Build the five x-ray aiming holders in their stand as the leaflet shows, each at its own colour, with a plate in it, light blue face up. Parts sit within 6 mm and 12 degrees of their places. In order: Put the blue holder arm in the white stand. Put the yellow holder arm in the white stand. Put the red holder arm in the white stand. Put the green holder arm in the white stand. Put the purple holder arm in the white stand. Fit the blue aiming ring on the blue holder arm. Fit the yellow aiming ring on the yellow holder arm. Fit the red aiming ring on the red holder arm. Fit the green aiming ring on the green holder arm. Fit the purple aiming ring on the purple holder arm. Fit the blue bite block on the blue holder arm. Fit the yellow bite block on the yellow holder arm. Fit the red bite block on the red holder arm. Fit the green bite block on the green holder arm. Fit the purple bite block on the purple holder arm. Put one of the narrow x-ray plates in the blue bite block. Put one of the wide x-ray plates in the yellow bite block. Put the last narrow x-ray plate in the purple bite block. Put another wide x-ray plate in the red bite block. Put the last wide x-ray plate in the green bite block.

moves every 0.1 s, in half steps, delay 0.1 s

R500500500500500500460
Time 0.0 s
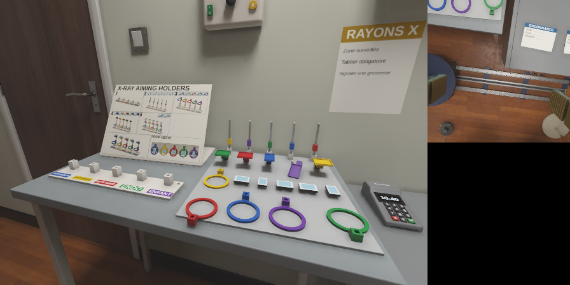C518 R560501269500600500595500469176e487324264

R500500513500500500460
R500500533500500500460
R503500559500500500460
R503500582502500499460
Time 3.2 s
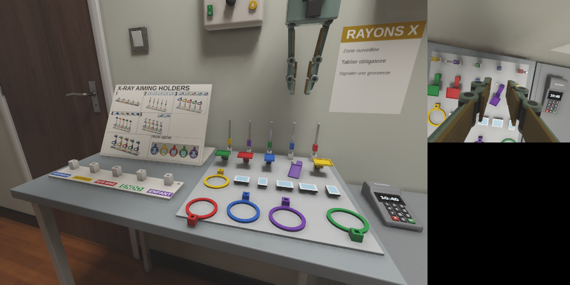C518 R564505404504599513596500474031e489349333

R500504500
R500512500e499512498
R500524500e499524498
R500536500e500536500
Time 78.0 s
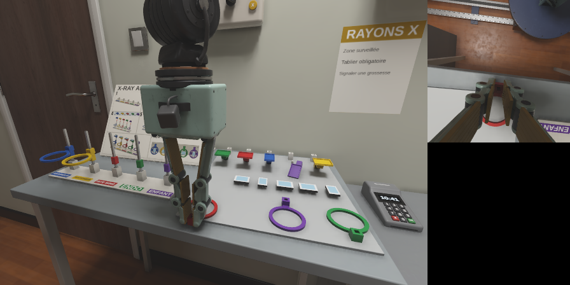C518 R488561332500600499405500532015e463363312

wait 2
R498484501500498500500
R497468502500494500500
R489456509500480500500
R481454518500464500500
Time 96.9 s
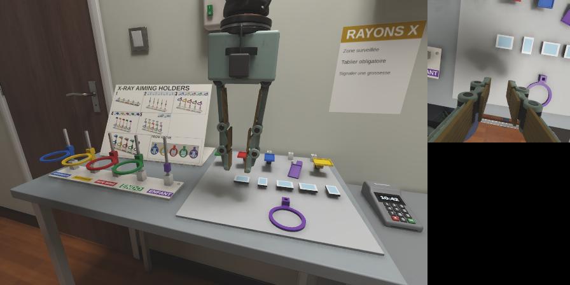C518 R518542349498600501597502474032e467363307

R592534492499502496500
R578534493
R558532493
R533528497
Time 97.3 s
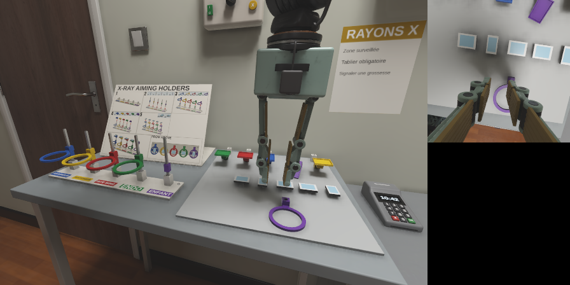C518 R538550346498600501596503473032e480371308

R514520499
R506510501499500496500
hold
hold
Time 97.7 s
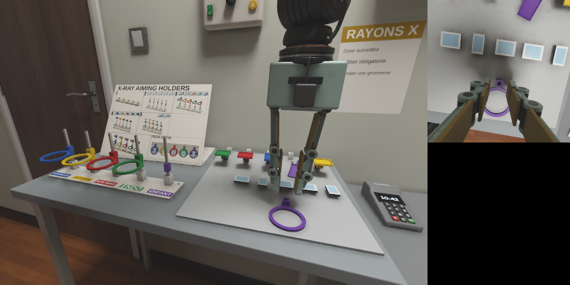C518 R540552346499600501596501473032e481372309

hold
R500514500
R500528500
R500536500
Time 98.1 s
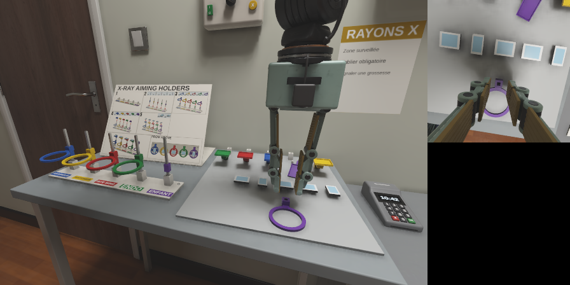C518 R540555346500600500596500473032e483374311

R500530500
R500522500
R500514500
hold
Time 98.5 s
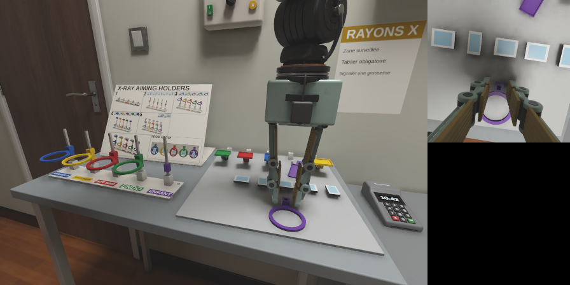C518 R539561346500600500596500473032e486377312

hold
hold
R500500500500500500468
hold
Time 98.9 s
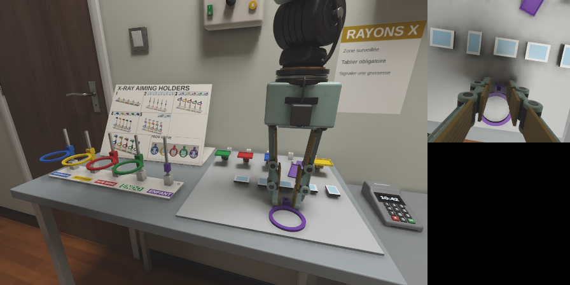C518 R540561346500600500596500473032e486377312

hold
hold
hold
hold
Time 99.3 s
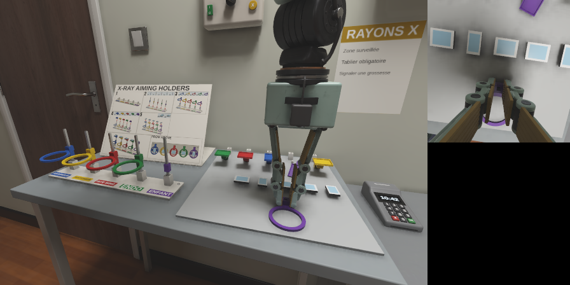C518 R540561346500600500596500473015e486377312

hold
hold
R498488501
R494474502
R478466507
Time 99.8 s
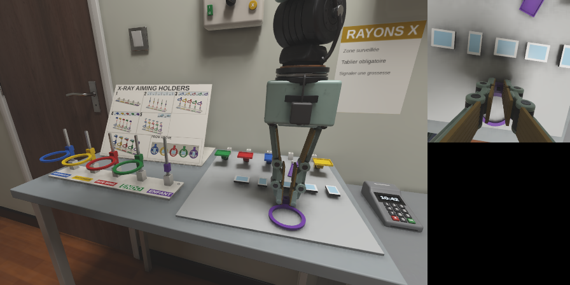C518 R538557347500600501596500473015e484375312

R460466513
R439460519
R424450523
R417446527500498503500
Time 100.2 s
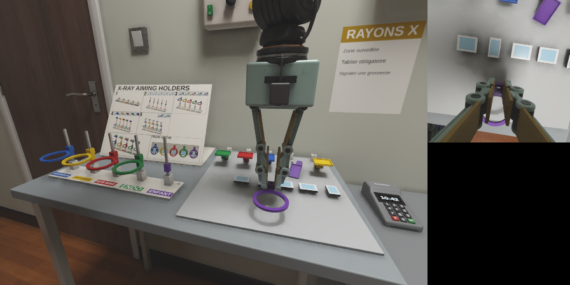C518 R527549351501600501596499473015e472367311

R417448527
R417450527
R415450528
R415452528501498504500
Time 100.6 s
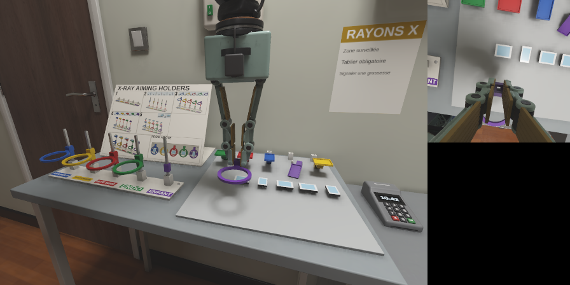C518 R508537357502600500597498474015e455358309

R414454529
R412456527
R411458529
R409462530499498506500
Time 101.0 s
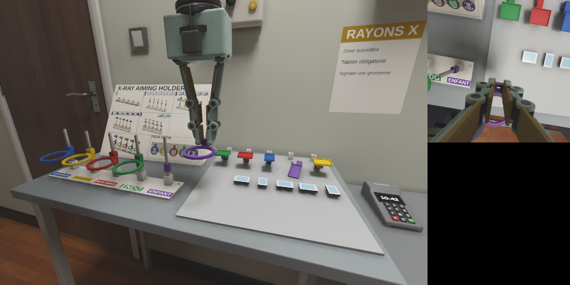C518 R486526364502600500597498475015e439351306

R412470530
R420484527
R433496521
R454504516
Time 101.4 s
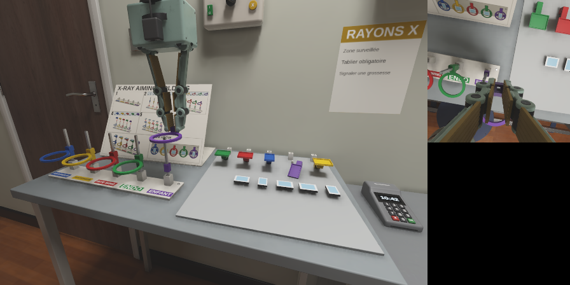C518 R470523370502600500597498476015e428349305

R472508509
R485506504
hold
R500500500
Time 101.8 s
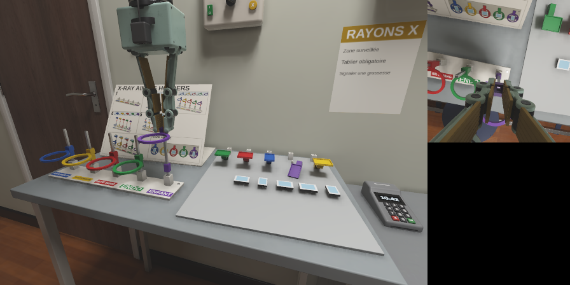C518 R467524370500600500597500476015e427349306

hold
hold
hold
R500510500
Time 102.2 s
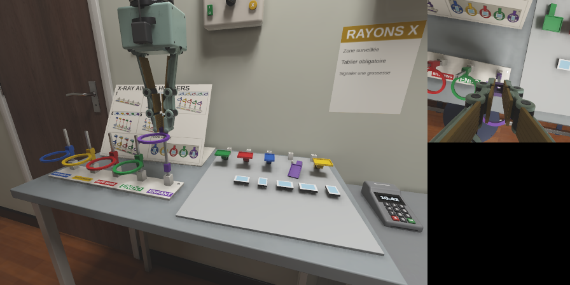C518 R467524370500600500597500476015e428349306

R500520500500498500500
R501526502
R501528502502500499500
R500542500
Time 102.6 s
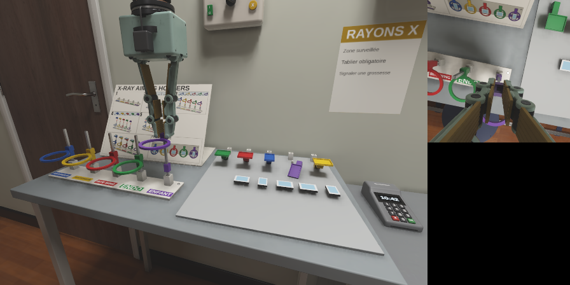C518 R468530371500600500597500476015e430351310

R499556498
R500560500503500500500
R500552500
R500536497
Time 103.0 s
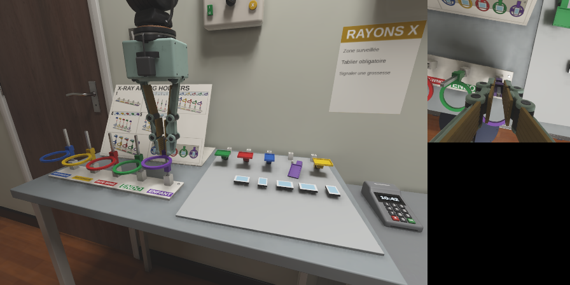C518 R468542371499600501597501476015e436356319

R499522498502500499500
R500510500
hold
hold
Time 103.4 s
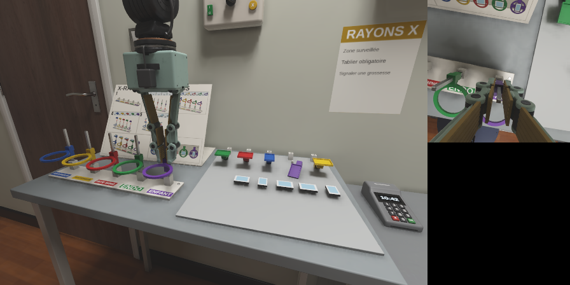C518 R467545370500600502597500476015e437357321

R500502500500500500517
hold
hold
hold
hold
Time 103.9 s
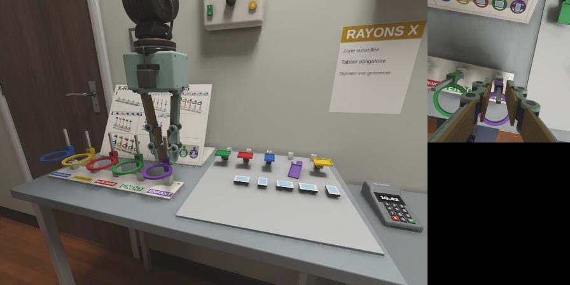C518 R467545370500600502597500476032e437357321

hold
R500488500
R500470500
R500448500
